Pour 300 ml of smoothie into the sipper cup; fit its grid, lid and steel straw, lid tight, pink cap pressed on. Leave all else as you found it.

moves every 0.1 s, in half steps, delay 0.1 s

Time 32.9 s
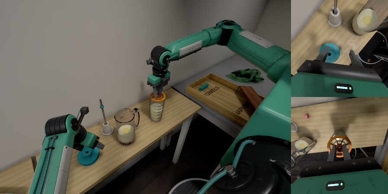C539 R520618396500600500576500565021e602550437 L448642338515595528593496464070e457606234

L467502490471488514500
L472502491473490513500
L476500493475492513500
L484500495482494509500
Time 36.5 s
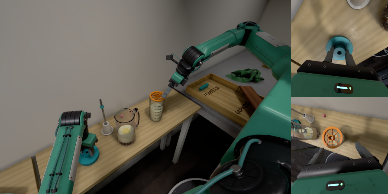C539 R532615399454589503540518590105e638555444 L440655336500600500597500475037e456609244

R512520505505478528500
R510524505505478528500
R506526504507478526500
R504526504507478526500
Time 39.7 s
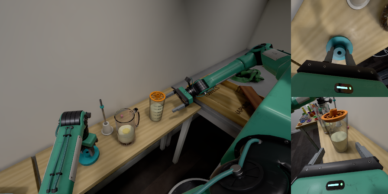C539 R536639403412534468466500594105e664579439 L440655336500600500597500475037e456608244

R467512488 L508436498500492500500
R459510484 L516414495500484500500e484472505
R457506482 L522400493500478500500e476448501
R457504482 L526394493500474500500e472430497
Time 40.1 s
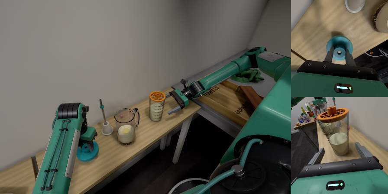C539 R529641401412534468466500594105e659584440 L442643335500600500598500481037e454605244

R459500484 L528394493500472500500e472420499
R459500484 L530396494500472500500e474418503
R469498486 L534404502500474498500e479422511
R480498491 L539414510500472498500e481426519
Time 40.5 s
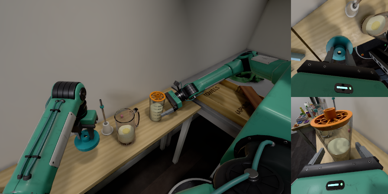C539 R518642397412534468466500594105e649591440 L448618334499600500600501504037e447584244

R490496495 L545426520500472500500e483434529
R498498498500500500462 L550440529500472500500e488448541
L558452541500472498500e489450549
L565464549502472500500e491450559
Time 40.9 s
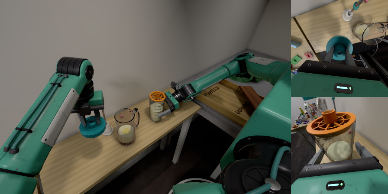C539 R516641396412534468466500594094e647591440 L458603339500600500597500526037e444570252

R502500498 L567476559500474500500e494462572
L572484566500474500500e499476590
L578494574500472500500e503492600
Re498498502 L580496576502472500500e509482598
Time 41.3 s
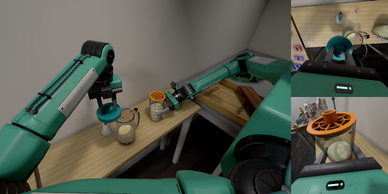C539 R516642396412534468466500594078e647592440 L470599351499600499591501542037e443565264

L578496574502472500500e513470591
L580496574502472500500e519474595
L578496574502472500500
L578496574502470498500
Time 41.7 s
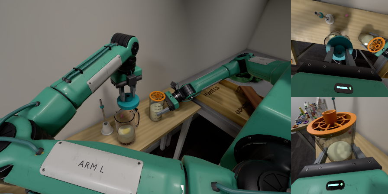C539 R516642396412534468466500594078e647592440 L490598369499600500578501563037e448559291

L578496574500472498500
L578496574500472500500
L578496574502472500500
L574496568502474500500e550490584
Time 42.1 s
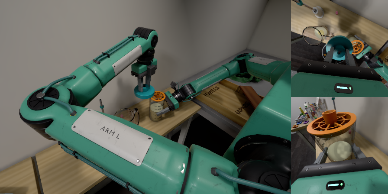C539 R516642396412534468466500594078e647592440 L507598386500600499562501579037e457558312

L561500555502478500500e543492566
L542506540502484500500e535498548
L523514521502492500500
L508516506
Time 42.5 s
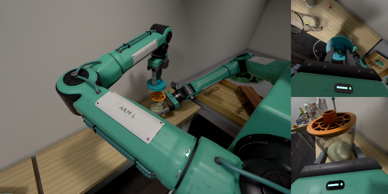C539 R516642396412534468466500594078e647592440 L519599398500600500550500587037e465557323

L502510498
L500502496500500500500
hold
hold
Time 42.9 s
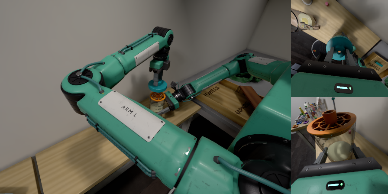C539 R516642396412534468466500594078e647592440 L519601398500600500549500587037e465558324

L500498498
hold
R500498496
hold
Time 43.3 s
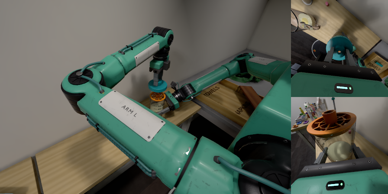C539 R516642396412534468466500594078e647592440 L519601398500600500549500587037e465558324

hold
hold
hold
hold
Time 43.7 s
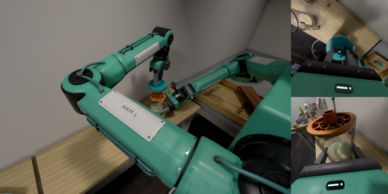C539 R516642396412534468466500594078e647592440 L519601398500600500549500587037e465558324

hold
L500498496
L498498494
L498498494
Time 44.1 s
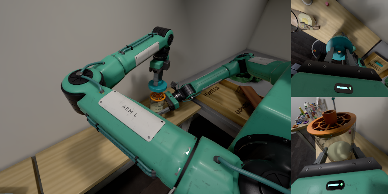C539 R516642396412534468466500594078e647592440 L519601398500600500549500587037e465558323

hold
hold
L502514494
L503530490
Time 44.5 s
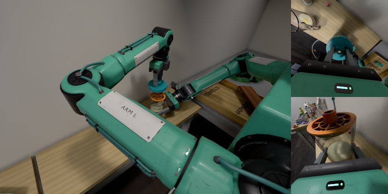C539 R516642396412534468466500594078e647592440 L519601398500600500549500587037e465558323

L503540488
L503542488
L501534490
L502524494
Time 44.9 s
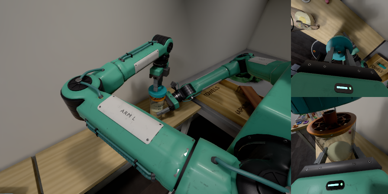C539 R516642396412534468466500594078e647592440 L520610396500600500549500587037e463564322

L502518498
L500516498
L500516498
L498516496
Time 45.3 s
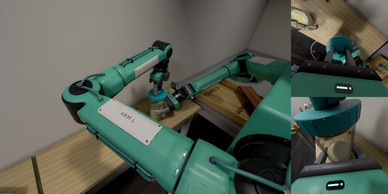C539 R516642396412534468466500594078e647592440 L520614396500600500549500587037e463565322

L498510496
hold
hold
L498502496500524500500
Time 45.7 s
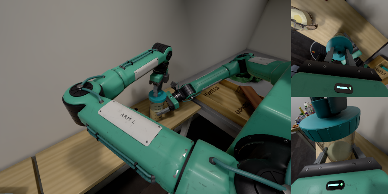C539 R516642396412534468466500594078e647592440 L520616396500600500549500587037e463567322

L498502496500552500500e500498500
L498502496500578500500
L498502496500594502500
L498502496498600502500
